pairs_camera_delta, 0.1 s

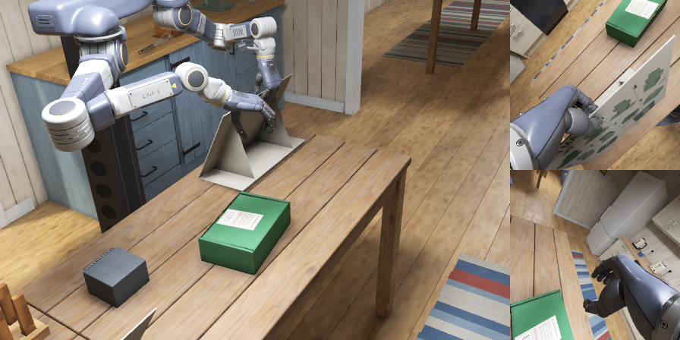R 1 -104 1396, 25 80 54, 92 -38 13, 47, tips 15 16 124, 21 77 125, 4 78 126, -13 78 121, -28 80 109. L 11 -246 1819, -37 63 68, -61 -72 33, 0, tips 17 -41 124, 21 -54 126, 4 -52 124, -12 -48 121, -27 -50 109. Base. Camera 959, -6 -86 -50

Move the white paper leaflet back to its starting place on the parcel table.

R: position x=+0 y=+0 z=+0 rotation rx=+0.0 ry=+0.0 rz=-0.1 grip=+1 thumb thumb_x=+0 thumb_y=+0 thumb_z=+0 index index_x=+0 index_y=+0 index_z=+0 middle middle_x=+0 middle_y=+0 middle_z=+0 ring ring_x=+0 ring_y=+0 ring_z=+0 little little_x=+0 little_y=+0 little_z=+0 | L: position x=+9 y=+8 z=-2 rotation rx=+1.7 ry=-1.1 rz=+1.7 thumb thumb_x=-4 thumb_y=-33 thumb_z=-19 index index_x=-3 index_y=+27 index_z=-14 middle middle_x=+0 middle_y=+3 middle_z=-1 ring ring_x=+1 ring_y=+6 ring_z=-3 little little_x=+0 little_y=+0 little_z=+0 | base forward=+0 left=+0 turn_left=+0.0
